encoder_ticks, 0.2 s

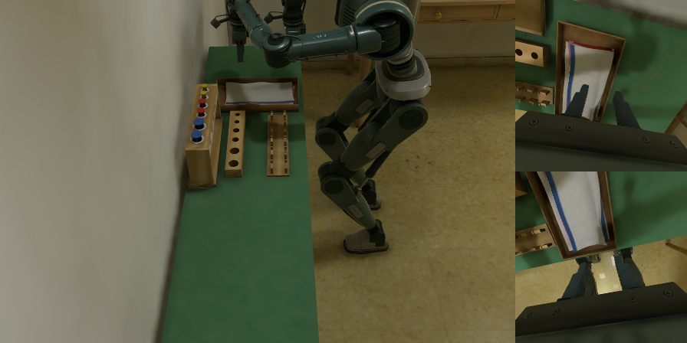R joints 86 21 -90 123 -94 91 -79, 307 -23 161, 0 1 -100, 0 -100 -1, 46. L joints 81 5 -80 75 77 -97 67, 491 -30 162, 2 1 -100, -1 -100 -1, 44. Torso joints 348. Base. Camera 349 1644 1195, 5 -72 -69, -100 -2 -4
3031,2291,1029,3442,984,3078,1149,46,2971,2107,1142,2899,2929,944,2813,44,348,0,0,2048

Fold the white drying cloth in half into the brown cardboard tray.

3032,2291,1031,3445,987,3078,1151,46,2981,2111,1127,2904,2945,953,2818,44,349,0,0,2048
